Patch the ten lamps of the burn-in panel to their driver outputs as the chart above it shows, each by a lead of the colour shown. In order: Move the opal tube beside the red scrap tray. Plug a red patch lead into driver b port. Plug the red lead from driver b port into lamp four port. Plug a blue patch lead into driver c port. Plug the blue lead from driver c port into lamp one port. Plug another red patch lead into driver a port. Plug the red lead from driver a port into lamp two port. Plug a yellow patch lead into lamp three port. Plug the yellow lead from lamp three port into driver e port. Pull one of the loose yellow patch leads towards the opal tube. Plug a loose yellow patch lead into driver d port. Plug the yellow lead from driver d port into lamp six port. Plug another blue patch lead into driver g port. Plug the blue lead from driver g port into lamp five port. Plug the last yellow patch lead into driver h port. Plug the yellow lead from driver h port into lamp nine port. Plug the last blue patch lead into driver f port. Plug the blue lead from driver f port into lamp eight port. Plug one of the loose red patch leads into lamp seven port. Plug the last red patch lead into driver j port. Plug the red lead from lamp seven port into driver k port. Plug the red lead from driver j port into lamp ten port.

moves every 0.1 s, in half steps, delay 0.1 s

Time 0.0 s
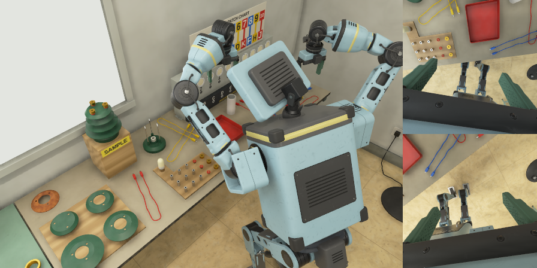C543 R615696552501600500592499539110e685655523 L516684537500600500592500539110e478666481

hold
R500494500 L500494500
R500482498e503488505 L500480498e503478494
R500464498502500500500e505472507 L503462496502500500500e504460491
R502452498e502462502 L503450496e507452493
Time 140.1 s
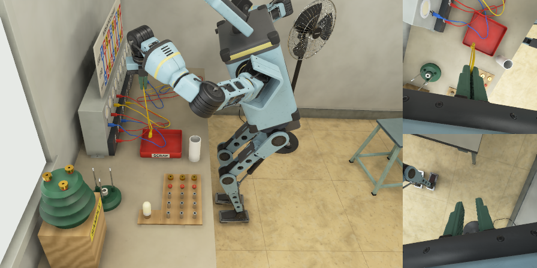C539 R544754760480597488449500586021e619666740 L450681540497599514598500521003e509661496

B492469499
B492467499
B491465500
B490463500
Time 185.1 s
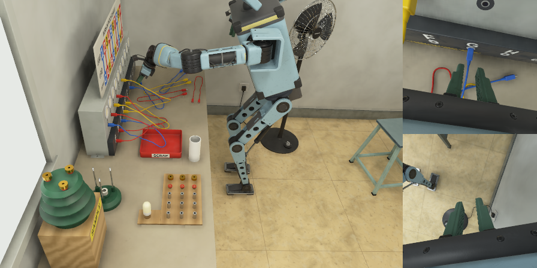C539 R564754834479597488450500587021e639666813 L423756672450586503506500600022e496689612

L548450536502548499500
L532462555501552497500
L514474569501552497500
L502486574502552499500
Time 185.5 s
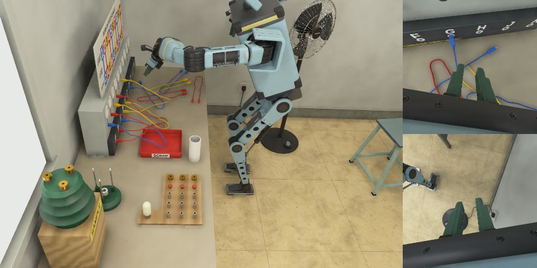C539 R564754833479597488450500587021e639666813 L433745680454586521541500591022e498682605

L490502572502552499500
L481522564500552500500
L472542550500552500500e489538558
L469556533500550500500
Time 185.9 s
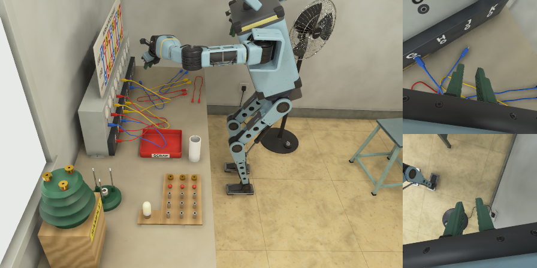C539 R564754834479597488450500587021e639666813 L432744693464587535569499572022e495686614

L468560520501544502500
L470562509501538502500
L476552503501526502500
L481538500500512500500
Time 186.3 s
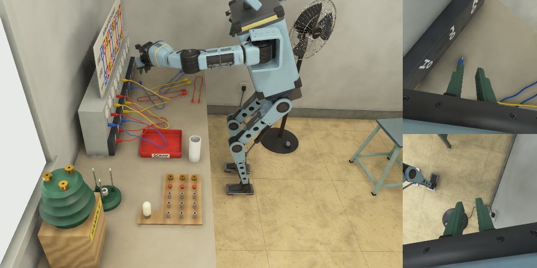C539 R564754834479597488450500587021e639666813 L425756700479587545590499544022e495697628

L487522498
L494508499
hold
hold
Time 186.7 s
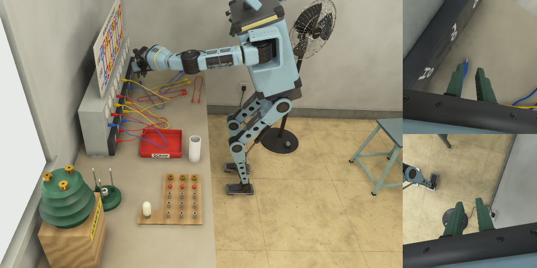C539 R564754834479597488450500587021e639666813 L422764700483587547593499536022e495701634

L494518501
L489534502499498503500
L490540504
L493536500499498503500
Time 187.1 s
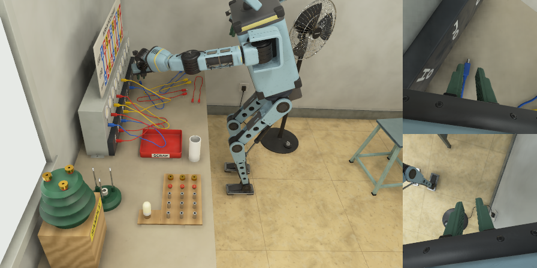C539 R564754833479597488450500587021e639666813 L421766700483587547593499536022e496703637

L498528501
L497518499
hold
hold
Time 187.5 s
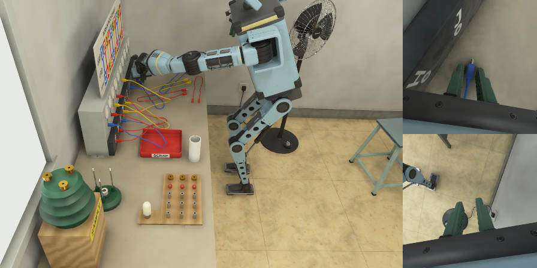C539 R564754833479597488450500587021e639666813 L420774700481587546593501538022e497706642

L500500500
hold
L500500500500498500478
hold
hold
